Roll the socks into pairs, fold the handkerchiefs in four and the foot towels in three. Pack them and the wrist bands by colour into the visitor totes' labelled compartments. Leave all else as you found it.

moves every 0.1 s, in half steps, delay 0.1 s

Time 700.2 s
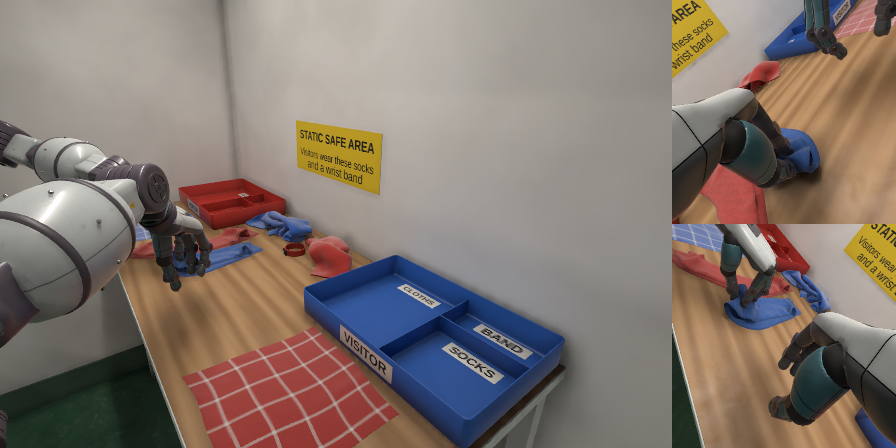C521 R421597421500600501524499597044t521526653i530590655m506590654e404553282 L395607471509600500401509496002t521458654i530435656m506436654e259544518

L516482504500492518500
L517484506500490518500
L519486506498488518500
L520488504498488518500
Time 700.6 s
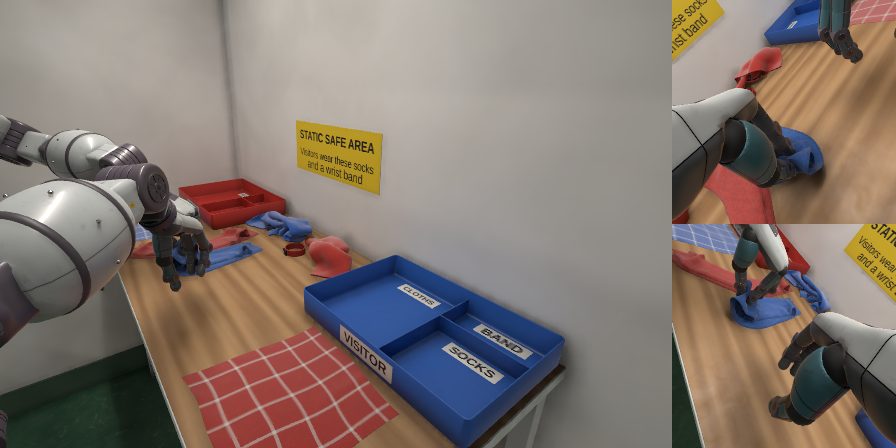C521 R421597421500600501524499597044t521526653i530590655m506590654e404553282 L398604472497600499401497489002t521458654i532436655m506436654e269544518

L519490508498488516500
L519492508498488516500i496524489m501511495
L517492508496488516500
L517492506496488516500
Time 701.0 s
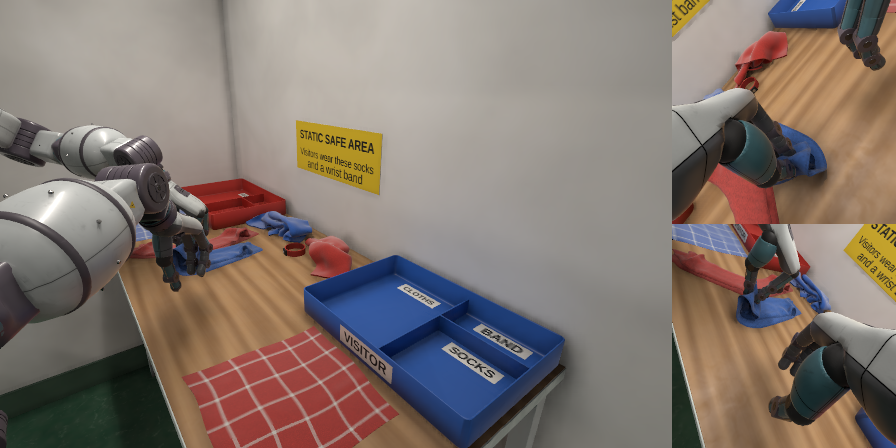C521 R421597421500600501524499597044t521526653i530590655m506590654e403553282 L401602474486599496403485481002t521459654i531436655m506436655e278544517

L519492508498486516500
L519494506498486516500
L519494508498486516500
L519494508496488516500e545490497
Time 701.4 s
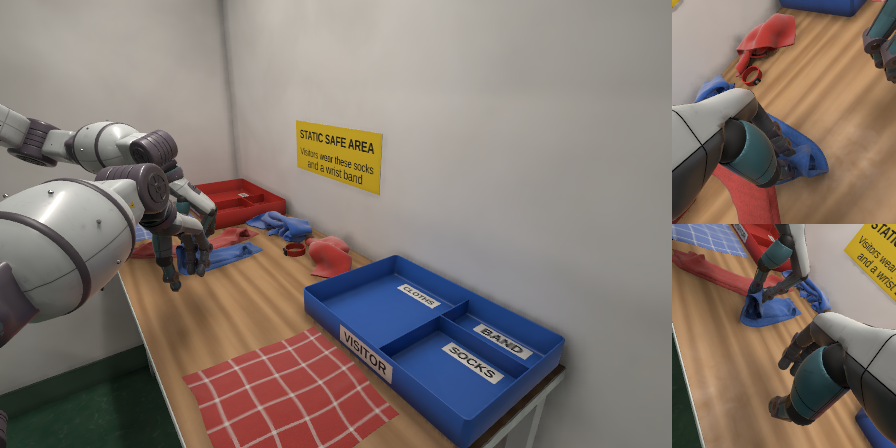C521 R421597421500600501524499597044t521526653i530590655m506590654e404553282 L405601475476597492408474472002t520459654i531437655m506436655e287544516

L519498510496488516500
L519500512496486514500
L519506512494484513500
L518508514495484511500
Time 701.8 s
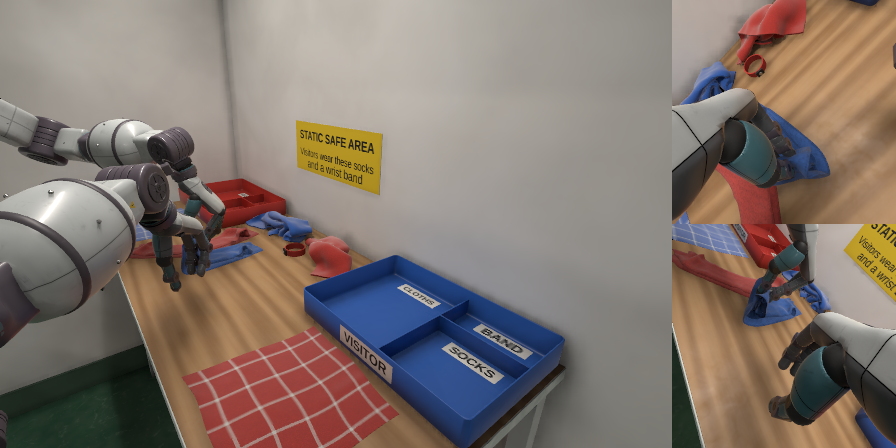C521 R421597421500600501524499597044t521526653i530590655m506590654e404553282 L408601477467593485414464464002t520459654i531437655m506436655e295543514

L518512516495486511500
L518514516495486511500
L520514519495484511500
L520514517495484511500
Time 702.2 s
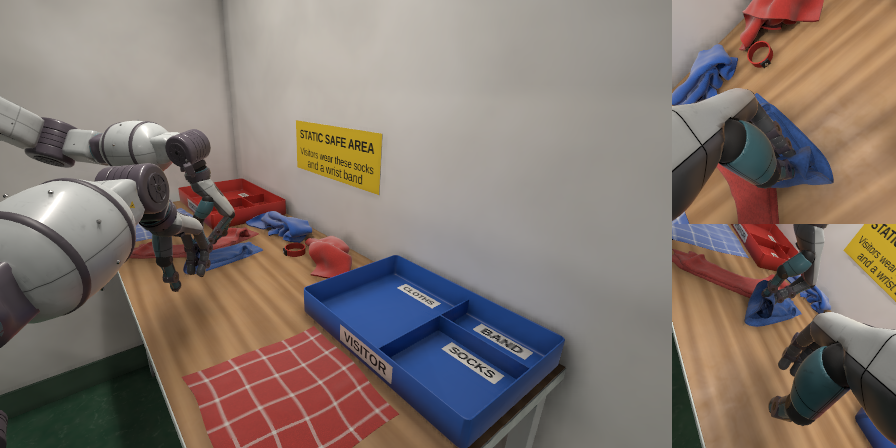C521 R421597421500600501524499597044t521526653i530590655m506590654e404553282 L412603480461589477422455457002t519459654i531437655m506436655e301543512

L518514516495484511500
L516512516495486511500
L514512516495486509500
L514512514495488507500
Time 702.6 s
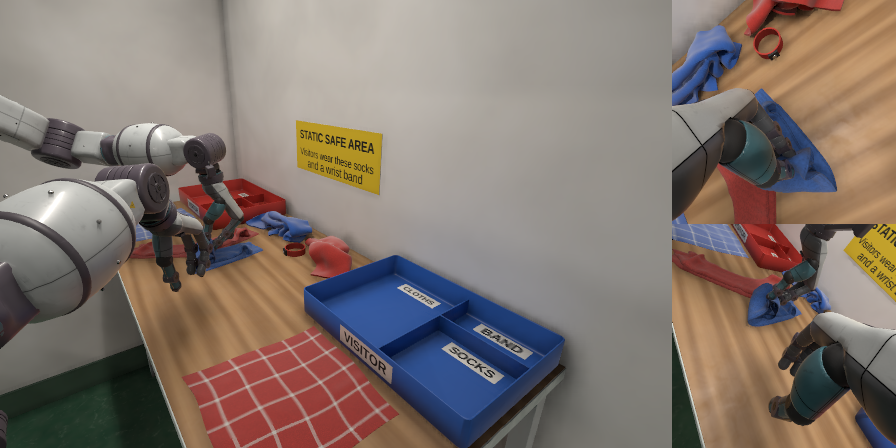C521 R421597421500600501524499597044t521526653i530590655m506590654e404553282 L415606483457585468431447451002t519458654i531437655m506436655e307544509

L511510509497490508500
L507506507497494506500
L504502502
hold
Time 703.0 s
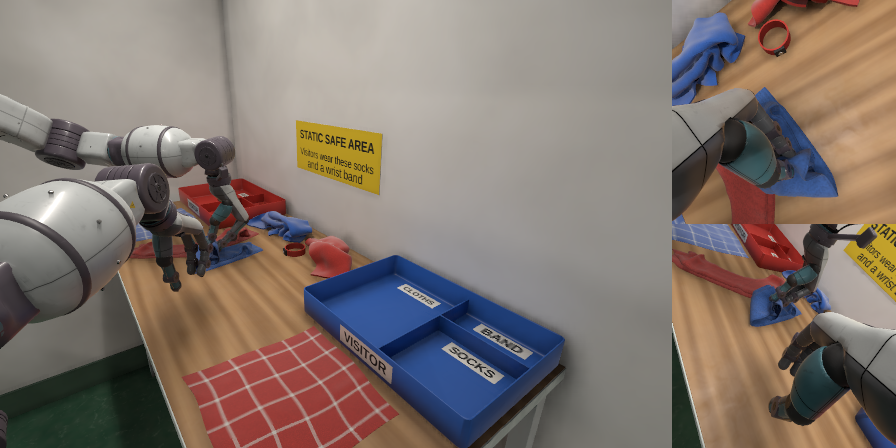C521 R421597421500600501524499597044t521526653i530590655m506590654e404553282 L417607484455582464436443449002t519458654i531437655m506436655e310544508

hold
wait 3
L500502500
L500504500
hold
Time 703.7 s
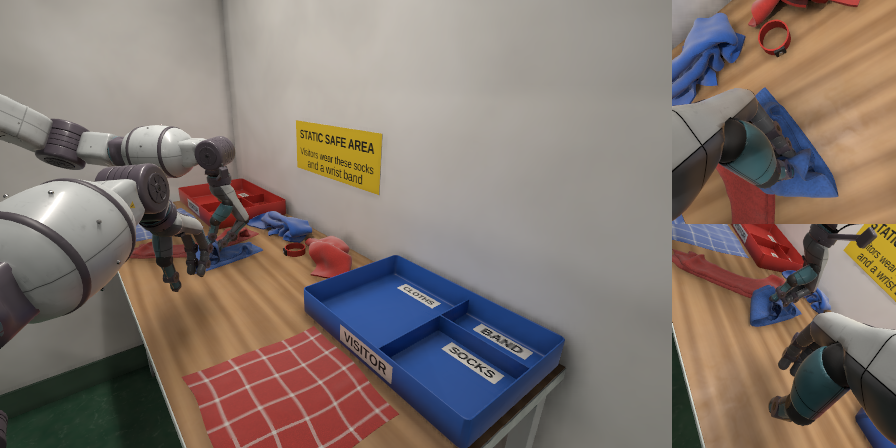C521 R421597421500600501524499597044t521526653i530590655m506590654e404553282 L417607485456582464436443449002t519458654i531437655m506436655e310544508

hold
hold
L502500502500496502500
L503500504498494502500
L505502505498492504500
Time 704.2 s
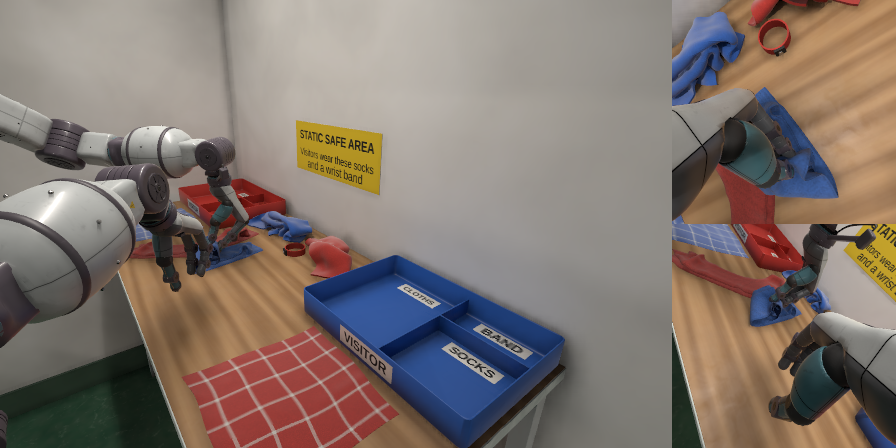C521 R421597421500600501524499597044t521526653i530590655m506590654e403553282 L417607485456582463437443448002t519458654i531437655m506436655e310544507

L507504505498492504500
L507504507498492504500
L507502509498490504500
L507502507498490504500
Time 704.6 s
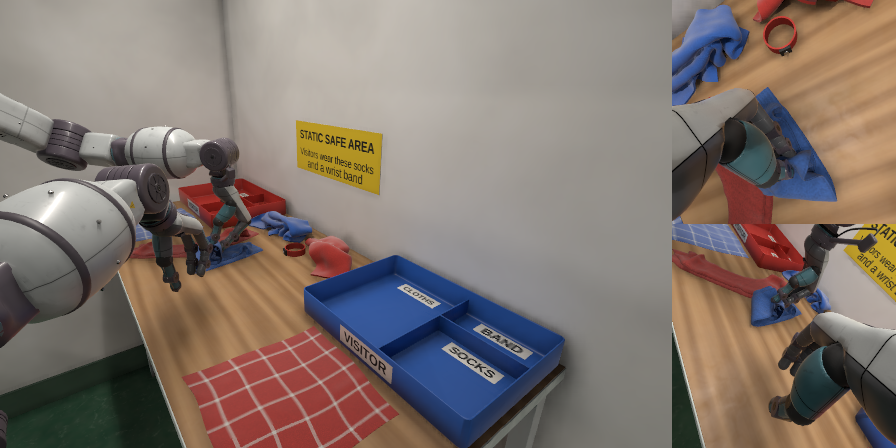C521 R421597421500600501524499597044t521526653i530590655m506590654e404553282 L419608486456580459441440446001t519458654i531437655m506436655e312544506

L509502507498490504500
L509502505496492503500
L507502505498492504500
L503502504498494504500
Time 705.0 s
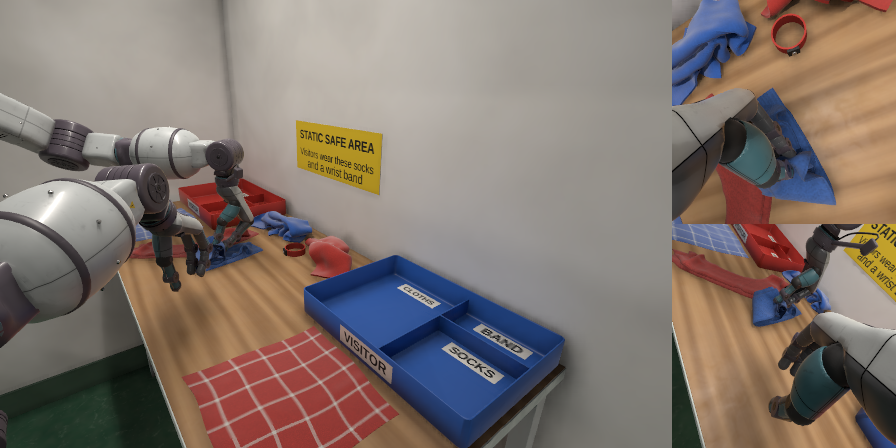C521 R421597421500600501524499597044t521526653i530590655m506590654e404553282 L420608487457578454447437444001t518458654i531437655m506436655e315544505

L503500504500496502500
L502500502500498500500
hold
hold
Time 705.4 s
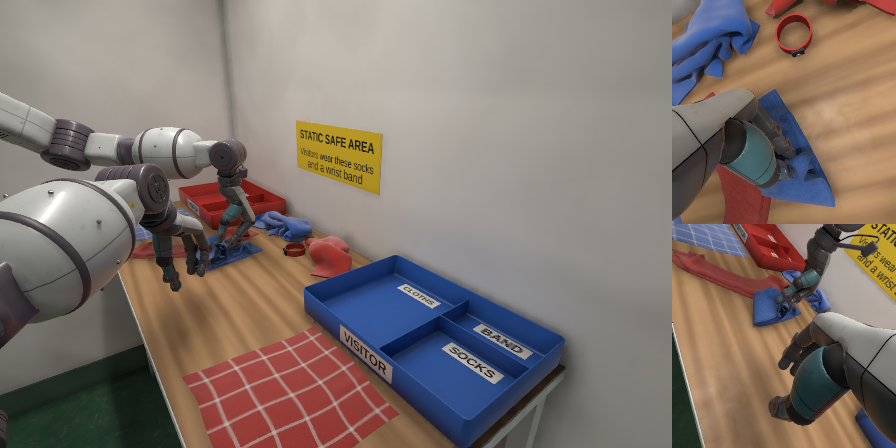C521 R421597421500600501524499597044t521526653i530590655m506590654e404553282 L421608487457577452449436443001t518458654i531437655m506436655e315544504

hold
hold
L500498502t507463486i497522490m501510495
L502496502502500498500t505476491i498510495m500501497
L502496500502500496500t504495497i499491500m500489499
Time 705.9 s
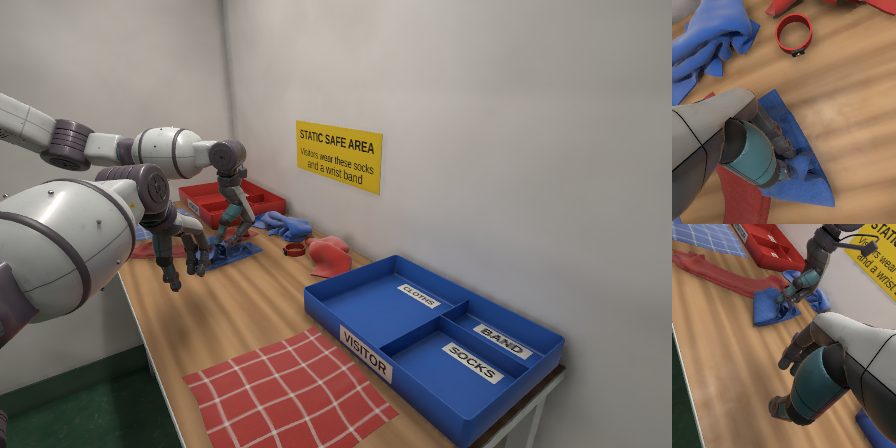C521 R421597421500600501524499597044t521526653i530590655m506590654e404553282 L421608488458577453448437442002t518459654i531437655m506435654e315544505

L500496500504500497500t503507499i499483501m500483500
L500496500t503510500i499482500m500485501
L502494500502500496500t502511500i499486498
L502496500502500496500t501504500i500495499m500497500
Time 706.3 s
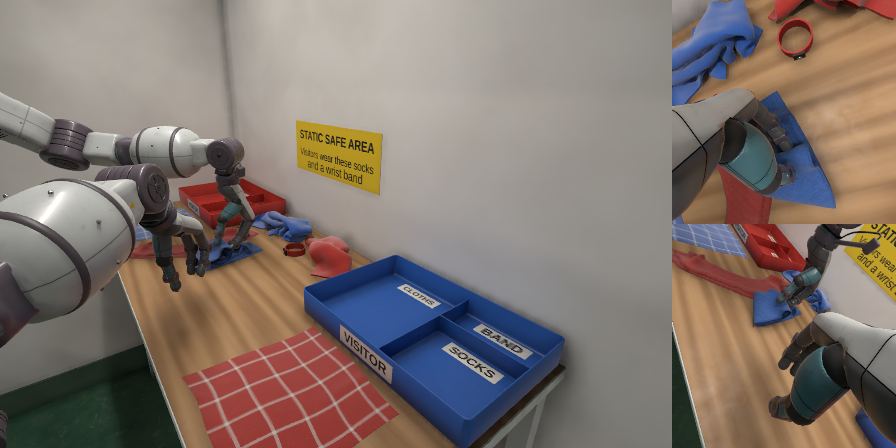C521 R421597421500600501524499597044t521526653i530590655m506590654e403553282 L421607488460579455447439441028t521466653i529417655m506417655e314544505

L500498502i500501500m500501500
L500498500502500498500t499499501m500501500
Lt499499500
hold
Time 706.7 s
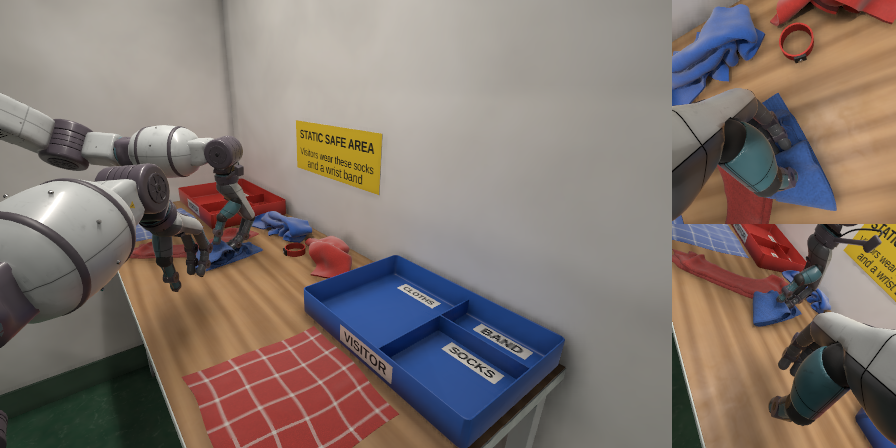C521 R421597421500600501524499597044t521526653i530590655m506590654e404553282 L422607488461581456446441440028t521467653i529418655m506418655e313544506

hold
L502488502504502497500t500502500i500498500m500498500
L503474504509506493500t500505500i500495500m500495500e492484515
L505462505512510487500t500508500i500491500m500492500
L502460502514510486500t500508500i500492500m500492500
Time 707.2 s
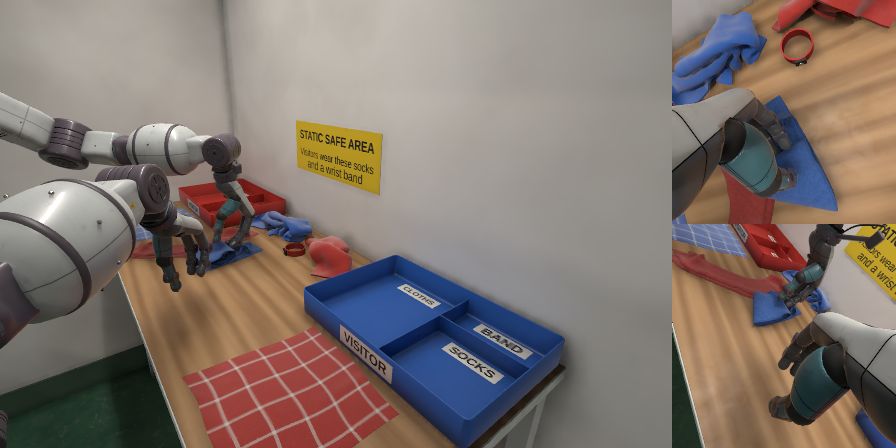C521 R421597422500600501524499597044t521526653i530590655m506590654e404553282 L422603489463584461442446439035t521469653i530415655m506414655e312541508

L494470497514510484500m500495500
R500500500 L489478493515512480500
L481488492515512480500
L477492489515512480500
